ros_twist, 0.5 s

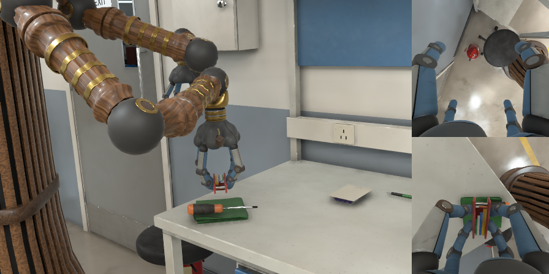R 517 -106 115, 1 0 -100, -74 68 -1, 41, tips 0 -32 177, 30 6 176, 5 29 176, -30 -5 175. L 415 525 228, 0 0 -100, 47 -88 0, 195, tips 0 110 179, 110 0 179, 0 -110 179, -110 0 179. Camera 490 -1359 531, 0 98 -22, 100 -1 -6

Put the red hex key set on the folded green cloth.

right_twist: {linear: {x: -0.110, y: 0.131, z: -0.044}, angular: {x: 0.01, y: 0.00, z: 0.01}}
right_gripper: {position: 0.026}
right_thumb: {thumb_x: 0.002, thumb_y: 0.001, thumb_z: -0.002}
right_index: {index_x: 0.000, index_y: 0.000, index_z: 0.000}
right_middle: {middle_x: -0.005, middle_y: 0.000, middle_z: 0.000}
right_ring: {ring_x: 0.000, ring_y: 0.000, ring_z: 0.000}
left_twist: {linear: {x: 0.000, y: 0.001, z: -0.001}, angular: {x: 0.00, y: 0.00, z: 0.00}}
left_gripper: {position: 0.195}
left_thumb: {thumb_x: 0.000, thumb_y: 0.000, thumb_z: 0.000}
left_index: {index_x: 0.000, index_y: 0.000, index_z: 0.000}
left_middle: {middle_x: 0.000, middle_y: 0.000, middle_z: 0.000}
left_ring: {ring_x: 0.000, ring_y: 0.000, ring_z: 0.000}
